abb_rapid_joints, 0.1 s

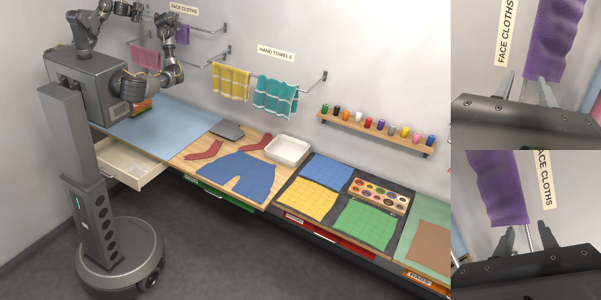R joints 71 -11 -29 78 -7 -77 -53, 762 44 1453, 92 22 -33, 34 -1 94, 46. L joints 79 31 -27 82 -70 -41 1, 772 277 1456, 90 -25 -35, -36 1 -93, 45. Torso joints 917. Base. Camera -884 -1323 2112, 68 42 -60, 54 -84 3
T_ROB_R: MoveAbsJ [70.6,-11.4,-29.2,77.6,-6.6,-77.2,-53.5], vmax, fine, tool0;
T_ROB_R: g_MoveTo 45.7;
T_ROB_L: MoveAbsJ [79.4,31.4,-26.8,81.7,-69.9,-41.0,1.1], vmax, fine, tool0;
T_ROB_L: g_MoveTo 44.7;
Set_torso [916.8];
Set_base [0.0,0.0,0.0];

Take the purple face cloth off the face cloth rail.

T_ROB_R: MoveAbsJ [71.5,-12.0,-28.6,73.8,-6.8,-75.1,-53.6], vmax, fine, tool0;
T_ROB_L: MoveAbsJ [79.7,30.5,-27.6,78.4,-67.9,-40.5,-1.4], vmax, fine, tool0;
